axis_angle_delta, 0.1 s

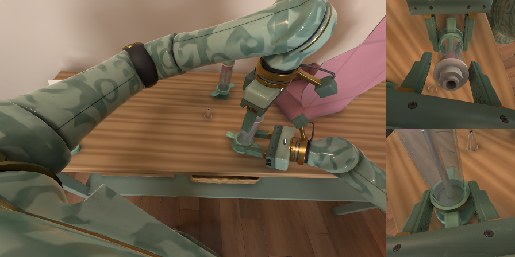R 467 23 30, 0 92 -38, 100 0 0, 49. L 468 23 126, 0 -2 -100, -97 25 0, 52. Base. Head 29 54. Camera 177 35 436, 51 28 -81, 48 -88 0

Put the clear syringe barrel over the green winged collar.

right position: 0.0 0.1 0.0; rotation: -0.11 0.97 0.22 0.2; gripper: 3.9
left position: 0.0 -0.1 0.0; rotation: -0.77 -0.32 0.56 0.5; gripper: 5.7
head: -0.1 0.0
